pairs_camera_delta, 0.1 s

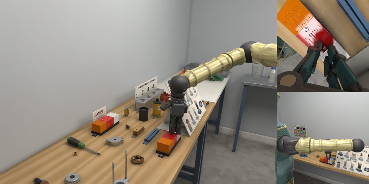R 179 185 1073, -3 95 30, -4 -30 95, 17. Camera 1435, 3 -95 -31

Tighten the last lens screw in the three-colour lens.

position x=-2 y=-1 z=+5 rotation rx=+0.6 ry=-23.3 rz=-7.5 grip=+1
